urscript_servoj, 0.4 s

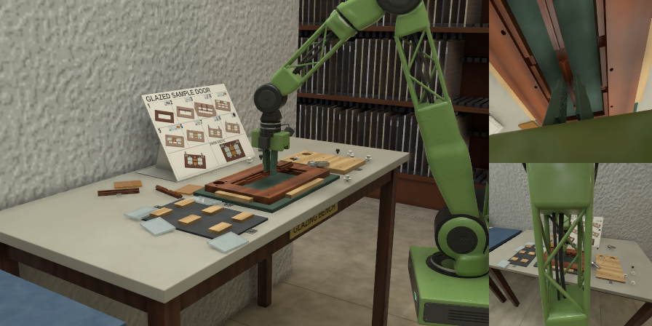R joints 6 14 122 0 44 -72, 620 -56 24, 0 0 -100, -92 40 0, 13. Torso joints 359. Base. Camera 364 1616 497, 19 -95 -25, -98 -20 0
servoj([0.0980, 0.2429, 2.1341, -0.0034, 0.7657, -1.2541])
rq_move(223)
set_torso([0.359])
set_base([0.000, 0.000, 0.0000])

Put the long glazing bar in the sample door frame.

servoj([0.0961, 0.2465, 2.1417, -0.0034, 0.7545, -1.2609])
rq_move(233)
set_base([0.000, 0.000, -0.0003])
